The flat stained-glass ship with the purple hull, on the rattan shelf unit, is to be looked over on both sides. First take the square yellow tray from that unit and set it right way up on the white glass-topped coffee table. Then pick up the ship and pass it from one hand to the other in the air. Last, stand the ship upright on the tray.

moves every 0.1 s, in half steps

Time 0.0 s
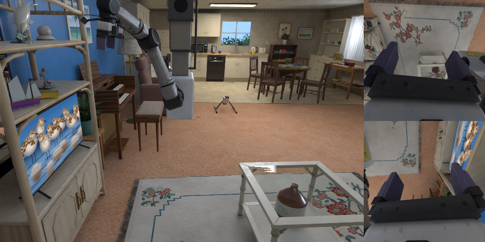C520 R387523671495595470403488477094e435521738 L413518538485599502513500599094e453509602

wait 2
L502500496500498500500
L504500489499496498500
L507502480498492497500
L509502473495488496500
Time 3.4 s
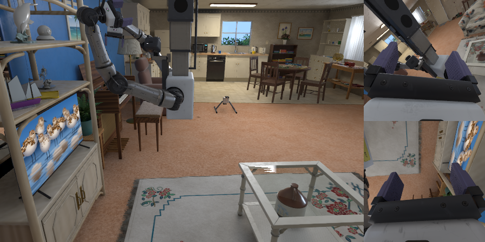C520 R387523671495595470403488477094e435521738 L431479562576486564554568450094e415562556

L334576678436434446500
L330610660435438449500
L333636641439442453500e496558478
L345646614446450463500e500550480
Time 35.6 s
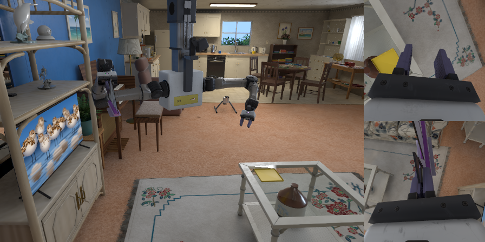C520 R415569540533557425409500459002e371601625 L614657654464574443416500554045e644598757

B530482582
B530480584
B528477585
B527476584
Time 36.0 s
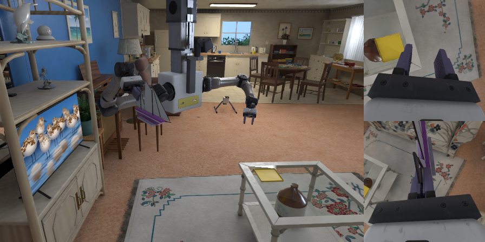C520 R458569510550557435421500439002e395601582 L624656669479574436405500532045e628598776

B525475583
B522475580
B519475576
B517476570
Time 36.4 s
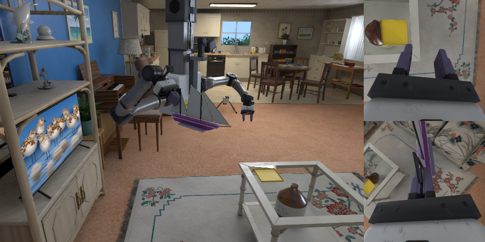C520 R501569492564557448437500422002e424601548 L626657684494574433400500509045e606598790

B514478564
B511481556
B508483548
B506486538
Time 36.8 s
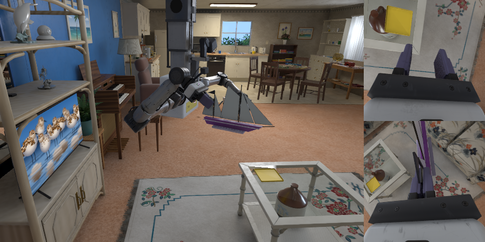C520 R532569486571557460451500413002e447601527 L624656696505574433400500493045e586598797

B504490529
B502494519
hold
hold
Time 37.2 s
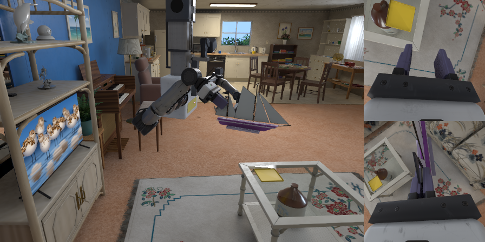C520 R543569485574557464456500410002e456601521 L622657701509574434401500486045e578598799

hold
hold
hold
R506508511499496498500 L500500497
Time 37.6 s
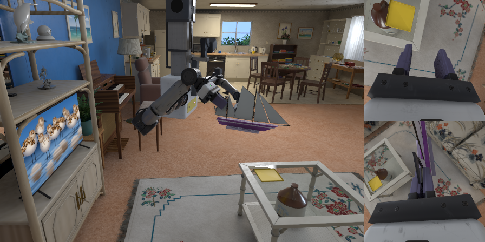C520 R543569485574557464456500410002e455601522 L622657700509574434401500487045e579598799

R517518525499488498500 L499500496
R528536547500478500500 L498500491500502500500
R540548565500470500500 L497498487500502500503
R547560578500464500500 L497498482500504500500
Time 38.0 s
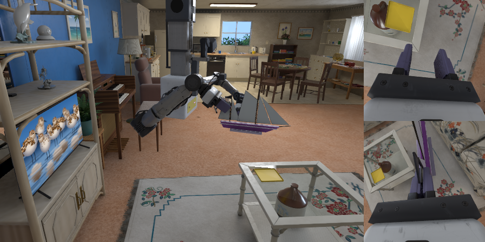C520 R550577496579557477472499404002e454604522 L622656698508574434401500488045e580598798

R550564585500462500500 L496498478
R551566587500460500500e497518502 L495498474497504500500
R551564587499460498500 L494498469497506500500
R551564587500460497500 L493498465498508501500
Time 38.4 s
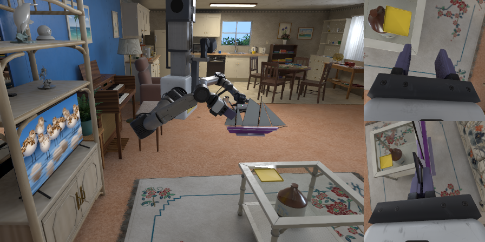C520 R560591514582557500500499400002e453607523 L620656693506574433400500492048e584598795

R550564588500460500500 L492496460500506500500
R549566586500460500500 L492498460499506498500
R549566586500460500500 L491498459497508500503e531492474
R549566586500460500500 L491498459498508501500
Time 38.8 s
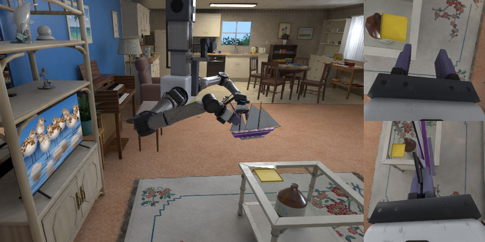C520 R570605532579558523528499404002e455604522 L618655684502573432400500497048e590597790

R549564586500462500500 L491496459498508501500
R547566588500462500500 L492498460497506500500
R544566590502462499500 L492496460499506498503
R543566588502462499500 L494496462500508500503
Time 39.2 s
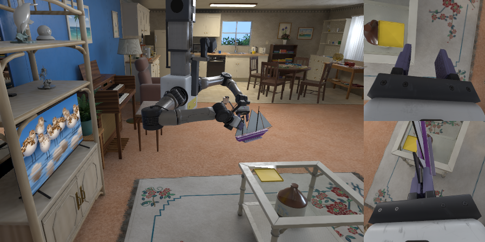C520 R580619550569557544553500415002e465595519 L617655676499572431400500502048e596596784

R540566588500462500500e580470486 L494496462500508500503
R538564589500462500500e590480489 L492498463498508501503e525494471
R537566590500462500500e598486493 L490498464497508500500
R538564589499462498500 L493496465499508498500
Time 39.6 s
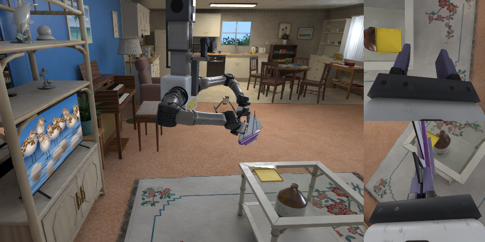C520 R588632568555558560574500433002e483590516 L615655668495572431400500508051e601595777

R538566589499462498500 L493498465500508500497
R538566589502464499500 L494498466500508500500
R538566589502464499500 L494498469500508500500
R537566588500464500500 L494498472500506500500
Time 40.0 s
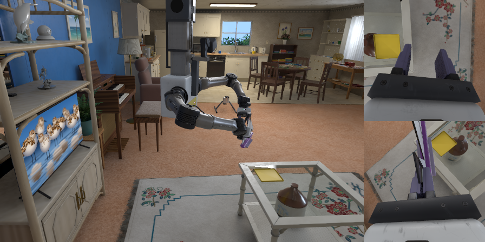C520 R595646587537558572589499455002e506593518 L614654662491572431401500513048e606595771

R537564588500464500500e612536530 L493498475500506500500
R533562583502464499500e604540537 L496500478
R530556575502468499500 L497500482500504500500
R523542556502476499500 L496498485500504500500
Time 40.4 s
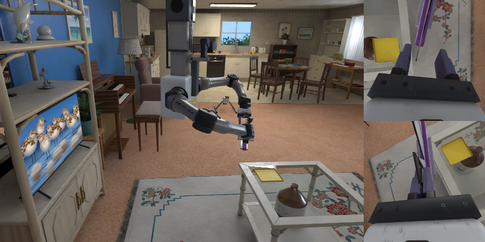C520 R602658603518558579597500478002e527600525 L613654657488572432401500517048e608596766

R515526536500486500500 L497498487500504500500
R508510517500494500500 L497500490
hold
L499500498
hold
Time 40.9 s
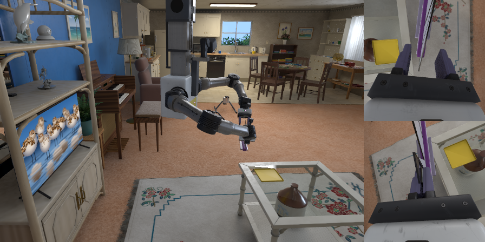C520 R604661606515559580598500482002e533603528 L612654656488572432402500518048e609596764

R502498499503500500500
hold
hold
L500506493500500500496
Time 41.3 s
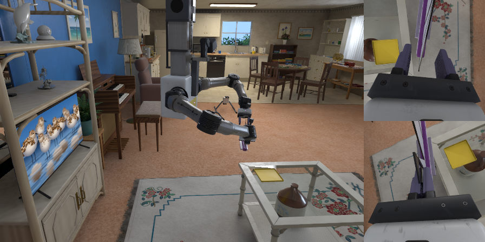C520 R604661606515558580598500482002e533603528 L612654656488572432402500518048e609596764

L499512486502500499489
R499500498 L496522475504500499500e517494467
L494528466504500499482
L494532462504500499500
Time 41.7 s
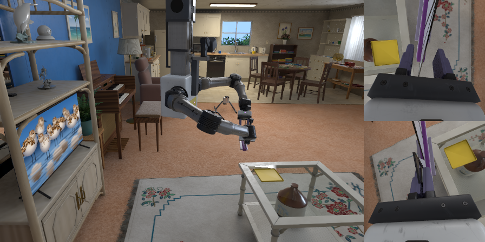C520 R604661606515558580598500482002e533603528 L612658651488574433402500518035e612595758

R500500500 L493534465506500498493
R500498500503500500500 L495522471506500498500
L497514480
L498508491
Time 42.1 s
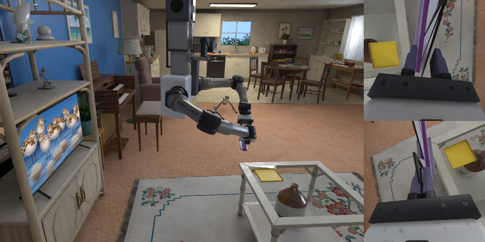C520 R604661606515558580598500482002e533603528 L611663645488576436402500518028e615597750

hold
hold
L503498500500500500472
hold
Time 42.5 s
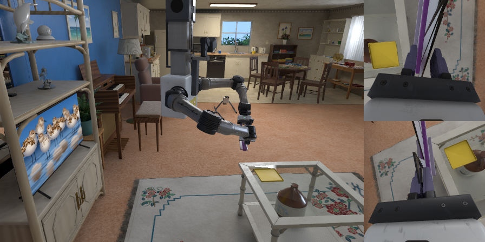C520 R604661606515558580598500482002e533603528 L611663645488576436402500518028e616597750

L500500500
hold
hold
hold
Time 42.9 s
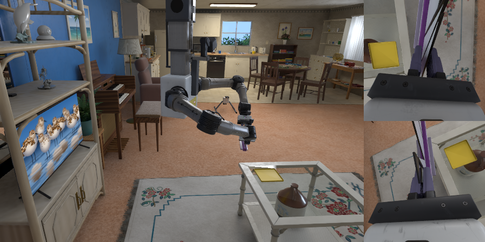C520 R604661606515558580598500482002e533603528 L611663645489576436402500518009e616597750

hold
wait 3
R500500500500500500526
hold
hold
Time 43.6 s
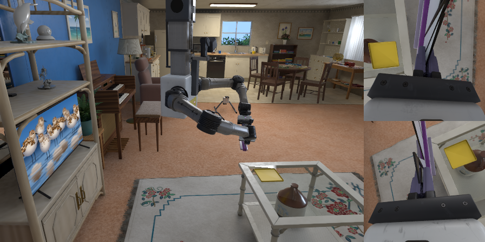C520 R604661606515558580598500482002e533603528 L611664645489576436402500518002e616597750

hold
hold
R500500500
hold
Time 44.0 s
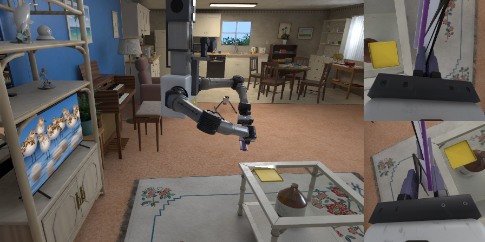C520 R604661606515558580598500482028e533603528 L611664645489576437402500518002e616597750

hold
R500498493500500500503
R497492480
R494484459500500500510 L500504500
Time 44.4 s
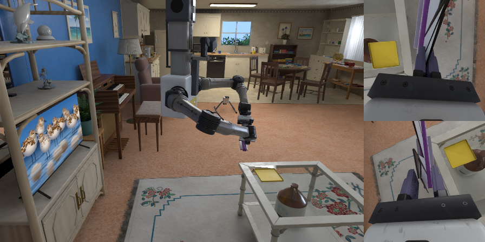C520 R603660604515558580598500482028e532603528 L611664645489576436402500518002e616597750

R488476439 L500512500
R487470427500500500512 L503528500498498501500
R484470424 L510546503500494500500e502520493
R487474434500500500503e462488484 L523558507500486500500
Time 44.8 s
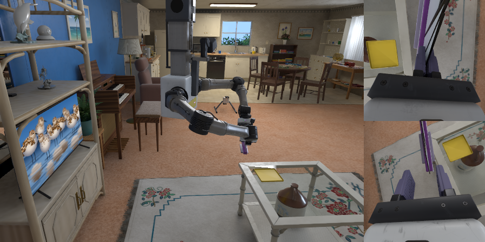C520 R600654589515558580598500482047e523602523 L612671645490577436401500515002e616600749

R491480449 L538560514500478500500
R497484470 L552558518498470501500
L561562524500464500500
L562558525499462498500
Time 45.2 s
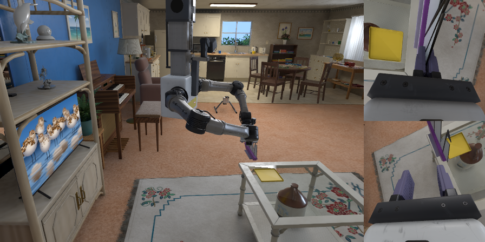C520 R599652583515558580598500482047e519600521 L623684649504577436400500493002e615609750

L564556524499462498500
L565558526499462498500
L565558526500462500500
L563558527500462500500
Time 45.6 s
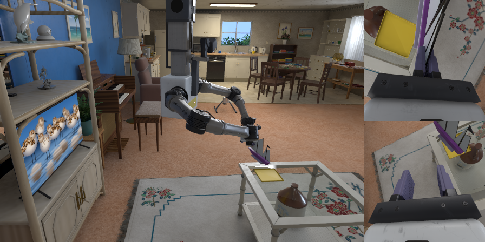C520 R599652583515558580598500482047e519600521 L636696654521577440406500466002e611622753

L564556524499462498500
L564558524499462498500
L561558524499464498500e484548489
L555560523500468500500
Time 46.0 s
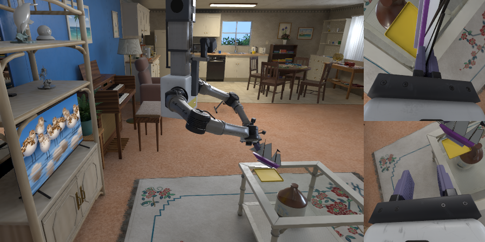C520 R599652583515558580598500482047e519600521 L649708659537577447418500443002e607633752

L545562519500474500500
L529566511499482498500
L512566506499490498500
L504554502
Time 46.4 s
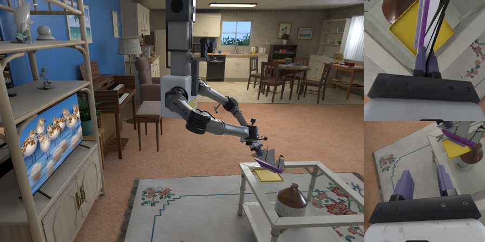C520 R599652583515558580598500482047e519600521 L653722661542577452425500434002e604643747

L502536499
R502498499 L502520499
L500508500
hold
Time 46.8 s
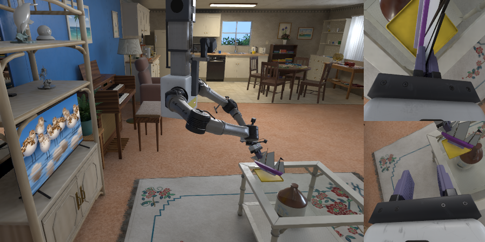C520 R599652583515558580598500482047e519600521 L654726661542577452425500434002e603646745

hold
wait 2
L502500499
L502504499500500500500
L502508499502500503500
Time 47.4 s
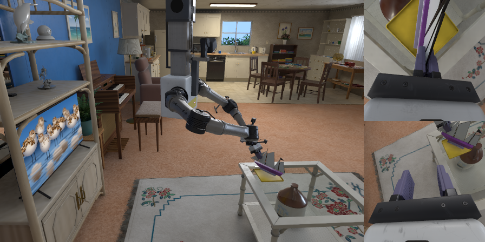C520 R599652583515558580598500482047e519600521 L654727661542577452425500434002e603646744

L502510499502500503500
L503510500504500502500e509492486
L502510499504500502500e507492487
L502510499502500503500
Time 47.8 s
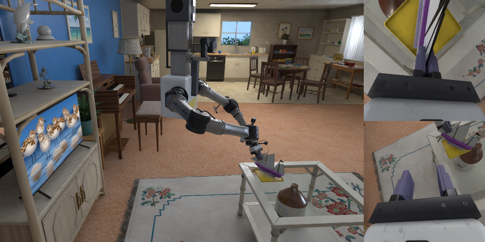C520 R599652583515558580598500482047e519600521 L654729661540580455424500434002e604645741

L502512499502500503500
L503510500502500503500
L502510499504500502500
L502510499504500502500
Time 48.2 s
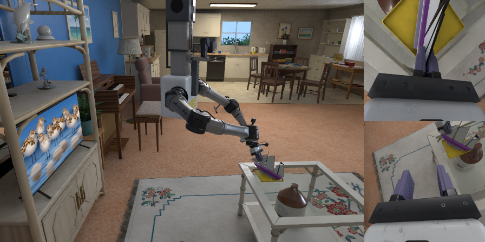C520 R599652583515558580598500482047e519600521 L654731661538582457425500434002e605645738

L499512498504500505500
L498516501505500506500
L498500501500500500500
L496498501
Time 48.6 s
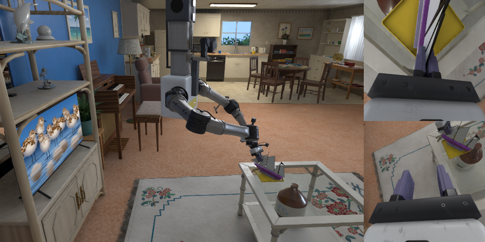C520 R599652583515558580598500482047e519600521 L654732661538581456424500435002e605645738

hold
hold
hold
hold
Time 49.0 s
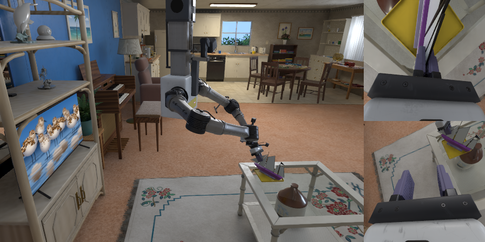C520 R599652583515558580598500482047e519600521 L655732660538582456424500435002e605645738

L500502503499500498500
L500504503498500497500
L498506504495500496500
L496508505495500496500
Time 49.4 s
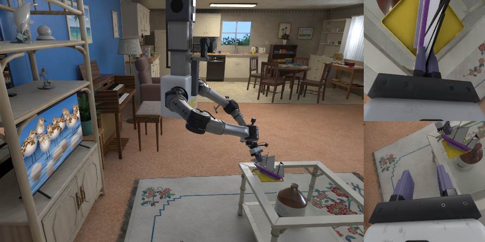C520 R599652583515558580598500482047e519600521 L654733661539580455424500435002e604646739

L496508505494500495500
L496510505494500495500
L497508502495500496500
L498504501498500497500
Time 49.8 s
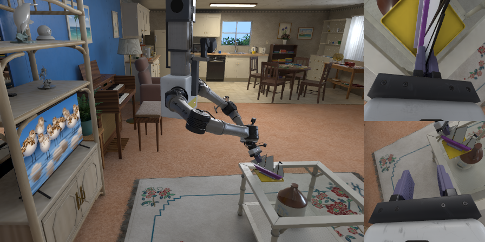C520 R599652583515558580598500482047e519600521 L654735662542577452424500434002e601650741

L500502500499500498500
L500500500
hold
hold
L500500500500500500526
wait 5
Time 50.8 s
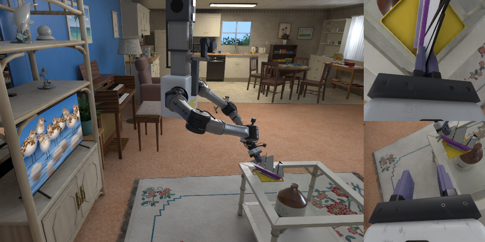C520 R599652583515558580598500482047e519600521 L654735662542576451424500435002e601651741

hold
hold
hold
hold
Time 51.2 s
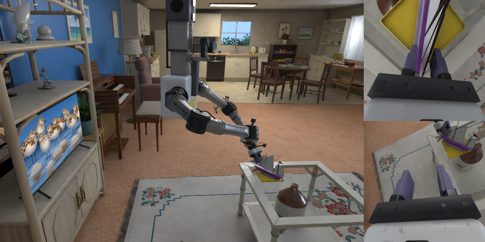C520 R599652583515558580598500482047e519600521 L654735662542576451424500435028e601651741

hold
hold
L497496502
L490490510
L481480522500500500508
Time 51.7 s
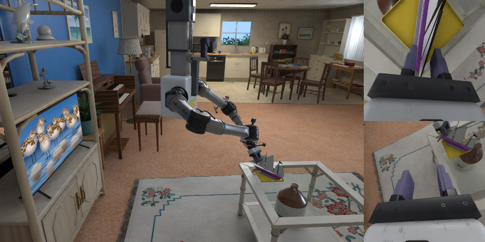C520 R599652583515558580598500482047e519600521 L652733663542576451424500435028e600651743

L471468535
L464458542500500500514
L461450545e488472573
L463438544500500500517e489462571
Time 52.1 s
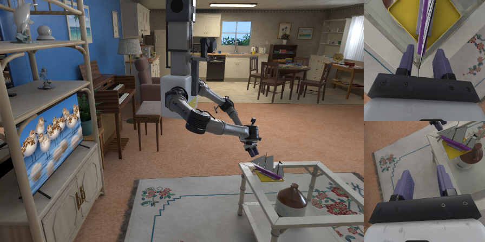C520 R599652583515558580598500482047e519600521 L645724672543576452424500434043e598647756

L466426538e491454570
L468416537498500501503e491448567
L470412536e490446563
L473422531e490450553
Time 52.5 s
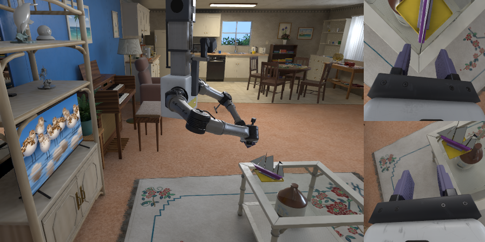C520 R599652583515558580598500482047e519600521 L638707680542576451425500434050e595637770

L482442519
L490466510
hold
L498498501
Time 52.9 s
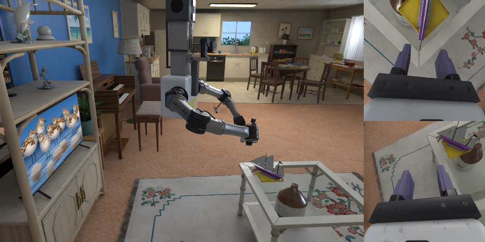C520 R599652583515558580598500482047e519600521 L636701682542576451425500434050e594632775

hold
hold
hold
hold
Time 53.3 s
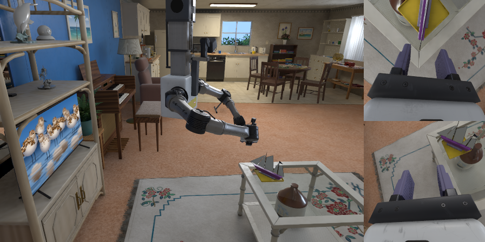C520 R599652583515558580598500482047e519600521 L636701682542576451425500434050e594632775

hold
hold
hold
hold
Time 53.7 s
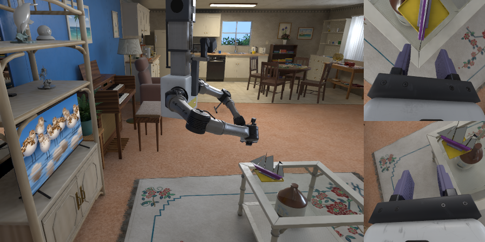C520 R599652583515558580598500482047e519600521 L636701682542576451425500434050e594632775

done
